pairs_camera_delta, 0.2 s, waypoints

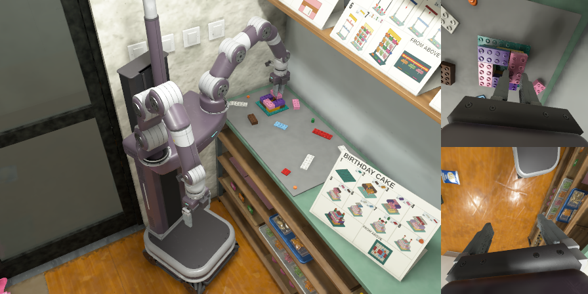R -85 248 1551, 1 71 70, 61 -56 56, 94. L 300 -285 2169, 2 71 70, 88 -35 33, 25. Base. Camera 2231, -2 -71 -70

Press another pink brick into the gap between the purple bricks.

R: rotation rx=+0.0 ry=+0.1 rz=+0.0 | L: position x=+0 y=+9 z=+6 rotation rx=+0.2 ry=-0.1 rz=-0.7 grip=-10 | base forward=+0 left=+0 turn_left=+0.0
